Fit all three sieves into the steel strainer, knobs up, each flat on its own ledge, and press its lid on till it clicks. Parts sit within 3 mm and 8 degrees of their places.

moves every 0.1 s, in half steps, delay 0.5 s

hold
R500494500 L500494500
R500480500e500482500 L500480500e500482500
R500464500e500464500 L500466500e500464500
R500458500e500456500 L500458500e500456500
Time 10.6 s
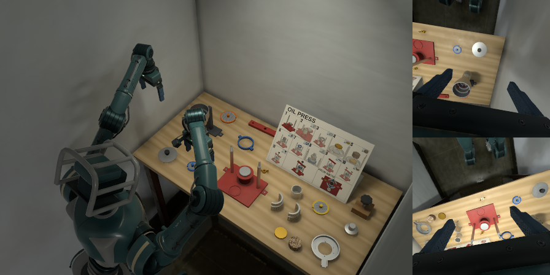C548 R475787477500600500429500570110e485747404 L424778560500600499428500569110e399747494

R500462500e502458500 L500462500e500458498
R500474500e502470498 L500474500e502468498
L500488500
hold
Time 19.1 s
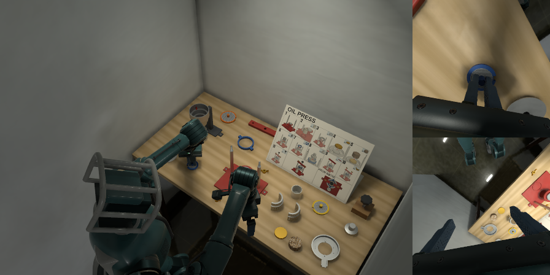C548 R513777405500600500477500597110e483737338 L458873538500600500400500505012e472762488

L500462500500538500500
L500462502500536500500
L499460504500536500500
L501462504500538500500
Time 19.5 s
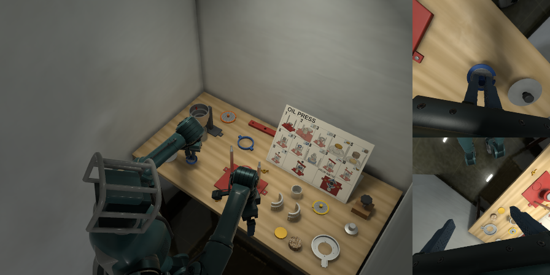C548 R513777405500600500477500597110e483737338 L458862538500600500404500528012e469755484

L501462506502538500500
L503462509502538500500e479474495
L503462509500538500500e476476498
L502464510500538502500e480480499
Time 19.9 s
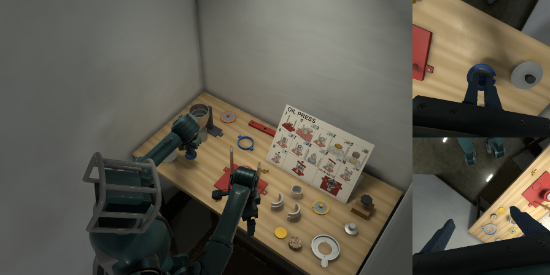C548 R513777405500600500477500597110e483737338 L458853538500600500416500554012e465749481

L502466512500536502500e488488498
L504464517500536500500e499496494
L506466517500538500500
L507468519500538500500
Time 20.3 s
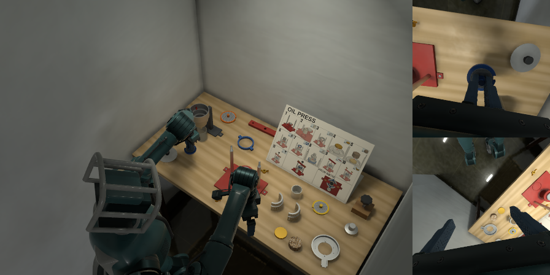C548 R513777405500600500477500597110e483737338 L459845540501600500434500576012e461744480

L505470523500536500500e497500504
L504470525500536500500e501502504
L508472526500538500500e499502508
L508474527500538500500e502506510
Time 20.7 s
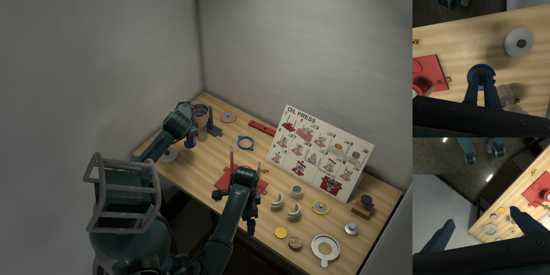C548 R513777405500600500477500597110e483737338 L460838543500600500458500591012e459742479

L508478527500538500500e500506514
L508480529502536500500e502506516
L507480533502538500500e503510519
L509482534500538500500
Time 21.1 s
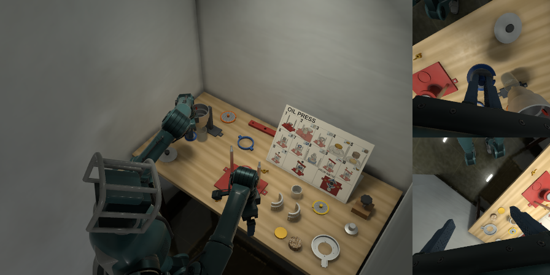C548 R513777405500600500477500597110e483737338 L461831548500600500485500599012e458742481

L509484534500536500500
L509486534500538500500e502514525
L509488534502538500500e504516525
L511490536502538500500e504518527
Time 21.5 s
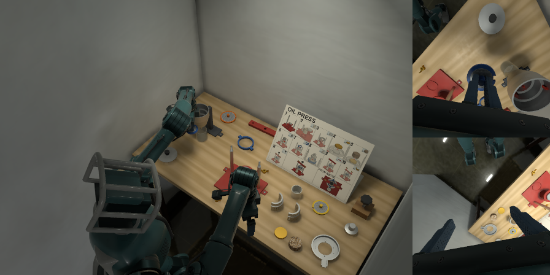C548 R513777405500600500477500597110e483737338 L462827555500600500514500599012e459744484

L511490536500538498500e502520529
L509492536500536500500e497516532
L509494536500536500500e493514533
L510494538502538500500e499522534
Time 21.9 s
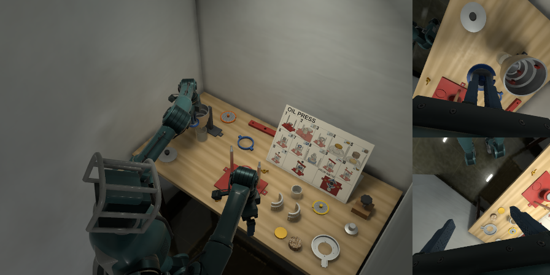C548 R513777405500600500477500597110e483737338 L464823562500600500541500591012e459746490

L513496546502536500500e496530540
L514496555500532500500
L512502554500520498500
L513510548500508498500
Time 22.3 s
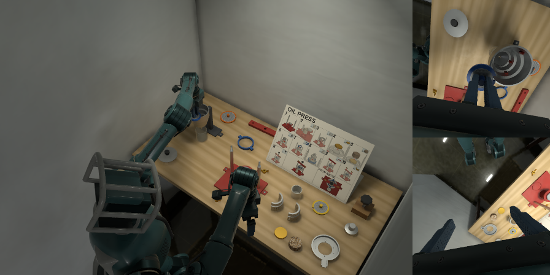C548 R513777405500600500476500597110e483737338 L466822570500600500564500577012e458750497

L510514530e502536529
L504514513e511524510
L502508502
hold
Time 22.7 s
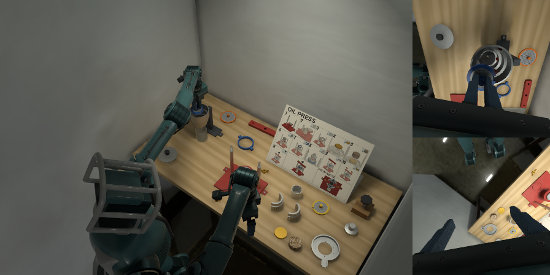C548 R513777405500600500477500597110e483737338 L469821581500600500580500560012e456757507

hold
hold
L498512498500502502500
L497526495
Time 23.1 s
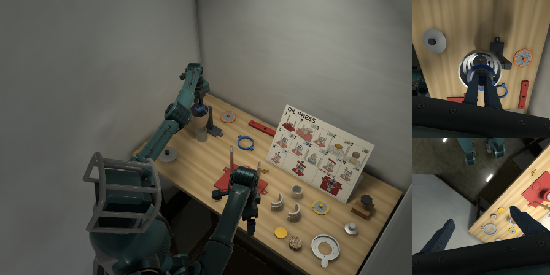C548 R513777405500600500477500597110e483737338 L470824585500600500580500560012e456762511

L499540496
L500548498
L500554500
L500554500
L500546500
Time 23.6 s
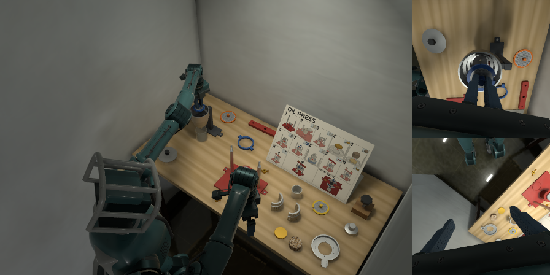C548 R513777405500600500477500597110e483737338 L470825585500600500581500559012e457763511

L500534500e501510504
L500528500e499508506
L498524500e501510504
L500526500e504512503
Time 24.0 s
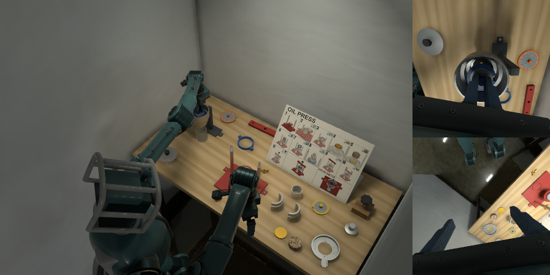C548 R513777405500600500477500597110e483737338 L470836584499600500581501559012e460767511

L500524500e503512505
L500520500e502508502
L500516500
hold
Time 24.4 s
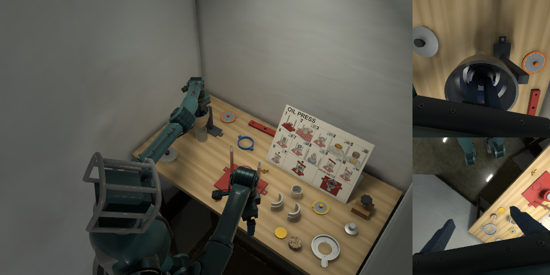C548 R513777405500600500477500597110e483737338 L469843584499600500581501559012e460770512

hold
hold
L500504500500500500510
L500504500500500500509
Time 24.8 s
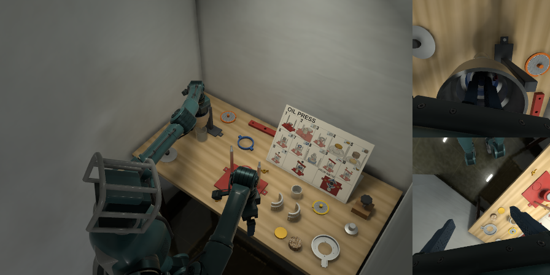C548 R513777405500600500477500597110e483737338 L469848584499600500581501559012e461772513

hold
hold
L500494500
L500482500
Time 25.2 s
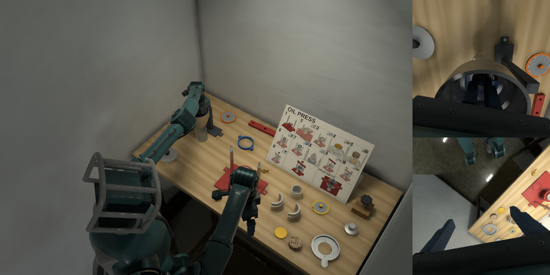C548 R513777405500600500477500597110e483737338 L469849584499600500581501559019e461772513

L502462500
L502438500
L500416500
L500402498e483458491
L515406484e491458480
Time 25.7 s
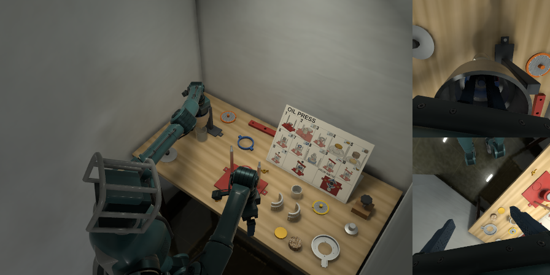C548 R513777405500600500477500597110e483737338 L469848584499600500581501559021e461772512

L540424460500502500500e508464463
L562450439500502500513e524472447
L572476428e533482440
L576490424e536488439
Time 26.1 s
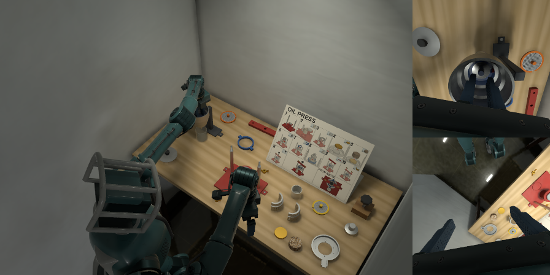C548 R513777405500600500477500597110e483737338 L469834584499600500581501559021e458765510

L578496423
L574496428500502500500
L564496437
L550498451
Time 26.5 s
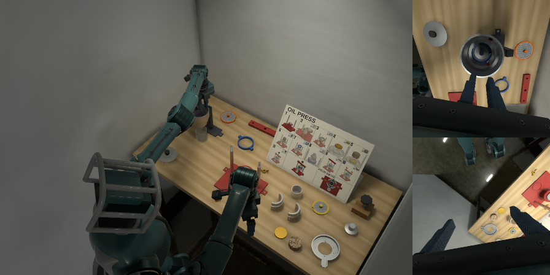C548 R513777405500600500477500597110e483737338 L479819575500600500581500558027e463758500

L533500467498500500500
L519500481
hold
hold
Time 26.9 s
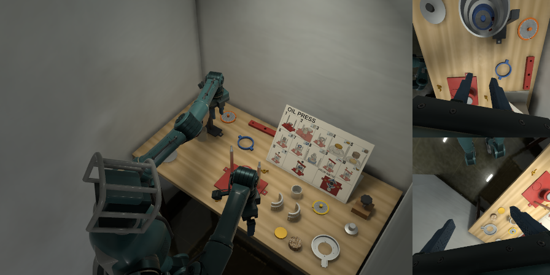C548 R513777405500600500477500597110e483737338 L496818559500600501582500558034e469758488

hold
hold
hold
B502503493
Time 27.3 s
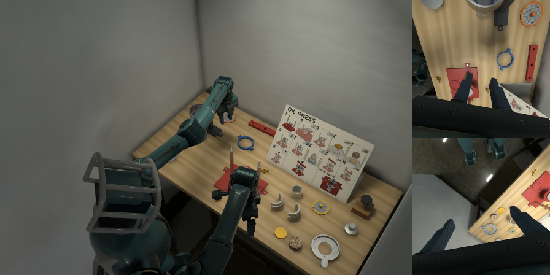C548 R513777405500600500477500597110e483737338 L502818553500600500582500558034e471759484

B507509480
B512515465
B516520453
B520524441
B523527433
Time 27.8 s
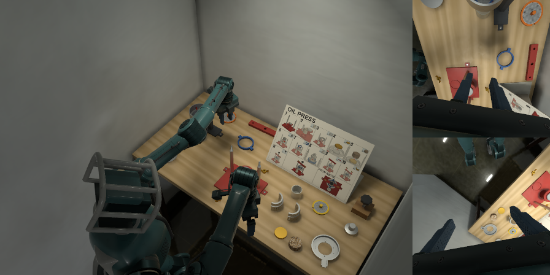C548 R513777405500600500477500597110e483737338 L503818553500600500582500557034e472758485

B525529428
B525530427
B525530426
B524528430
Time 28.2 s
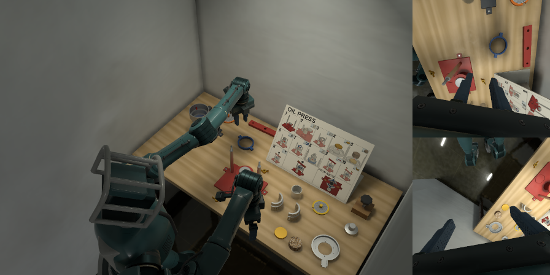C548 R517777400500600500490500600110e478737338 L527818549500600500589500546034e487758485

B521525438
B518522446
B514517459
B509511473
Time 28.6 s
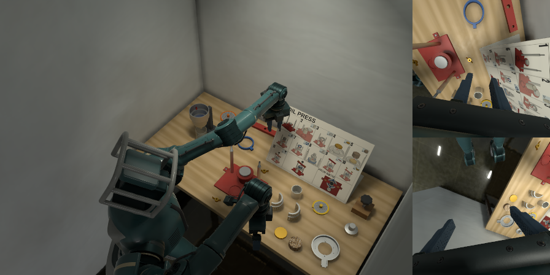C548 R522777392500600500512500599110e470737340 L564818534500600500597500525034e511759481

B504505487
hold
hold
hold
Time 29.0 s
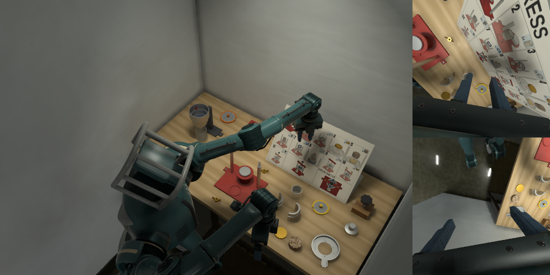C548 R524777385500600500528500596110e465737342 L589818518500600500600500509034e528759474

hold
L503506490
L506516477
L511530457
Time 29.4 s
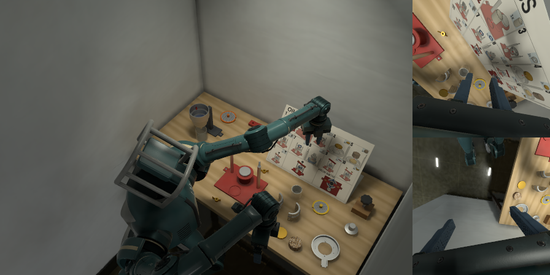C548 R524777383500600500531500595110e464737342 L592818516500600500600500507034e530759473

L515542440
L520552424
L521560414
L522566410e502534460
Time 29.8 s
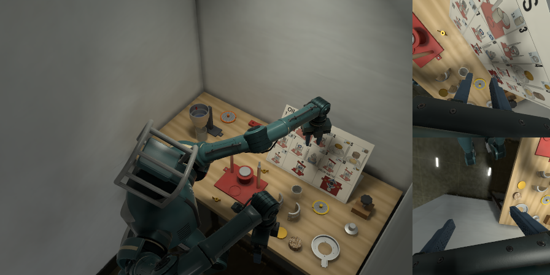C548 R524777383500600500530500595110e464737342 L593819513500600500600500507034e530759472

L521568414e503534468
L520574418
L517578426498502500500
L515586438
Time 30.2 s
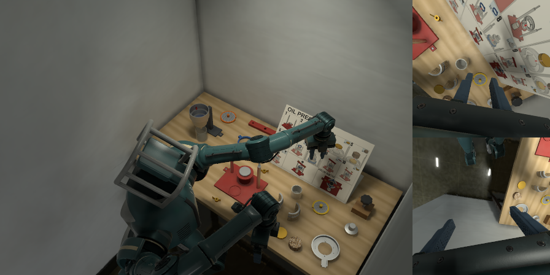C548 R524777383500600500531500595110e464737342 L597830498500600500600500507034e531766463

L511594451
L506592473
L503582490e510542503
L502558498e511528510
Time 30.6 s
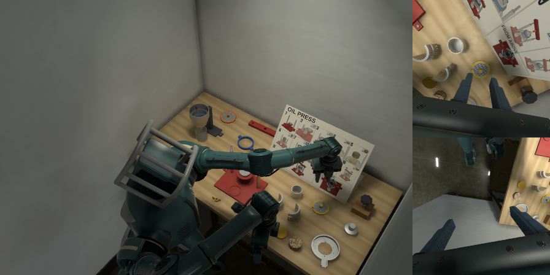C548 R525777383500600500530500595110e464737342 L601846481500600500600500506034e532775456

L500536502
L500516500
hold
L500500500
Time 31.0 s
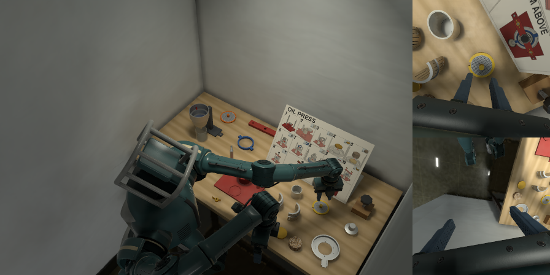C548 R525777383500600500530500595110e464737342 L603865474500600500600500506034e534786455

hold
hold
L500506500
L500516502
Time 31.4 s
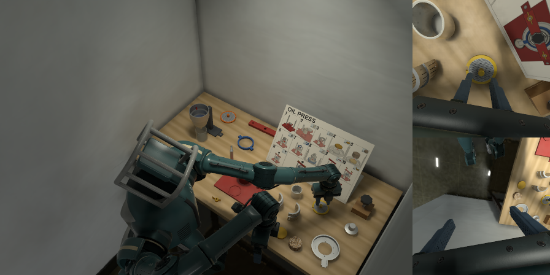C548 R524777383500600500531500595110e464737342 L603870474500600500600500506034e535789455

L499528504
L497536504
L498532502
L500522500
L500510500500500502500
hold
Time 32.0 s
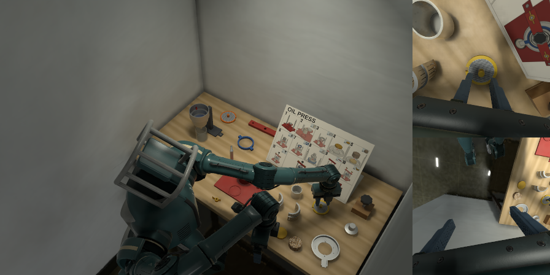C548 R524777383500600500530500595110e464737342 L603872474500600500600500506034e535791456

hold
L500500500500500500466
hold
hold
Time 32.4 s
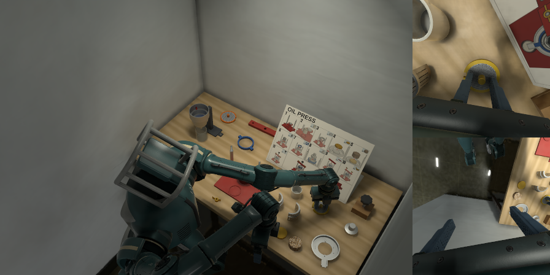C548 R524777383500600500530500595110e464737342 L603878475500600500600500506034e536794456

hold
hold
hold
hold
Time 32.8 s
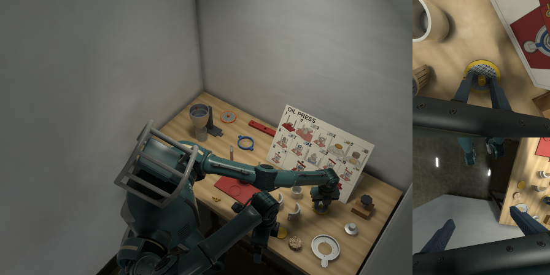C548 R524777383500600500530500595110e464737342 L603878475499600500600501506028e536794457

hold
L500490500
L500474500
L500448500500498500500
L500428500500494500500
L497410504500484500500
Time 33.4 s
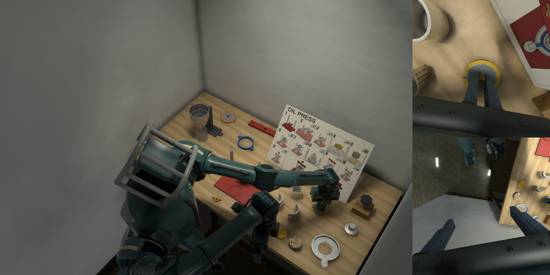C548 R524777383500600500531500595110e464737342 L603878475499600500600501506013e536794457

L491404507500474500500
L477414519500466500500
L463436531500464500500e478448483
L455452542500462502500e476454484
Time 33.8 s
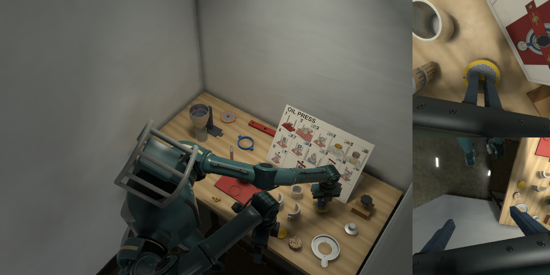C548 R525777383500600500531500595110e464737342 L603868475499600500600501508013e535789455

L449464543502462502500e478460487
L446472547502464502500
L444476548500464500500
L444480548500464500500
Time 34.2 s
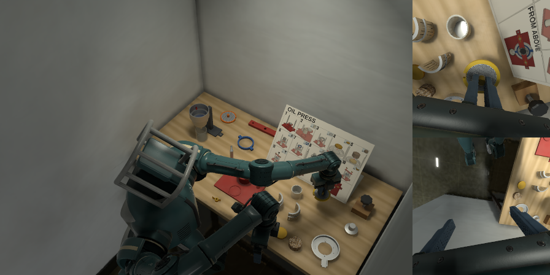C548 R524777383500600500530500595110e464737342 L598851478500600499595500531013e530777451

L442482550500462502500
L442484550500462502500
L444488550502464500500e490480500
L444488550502464500500
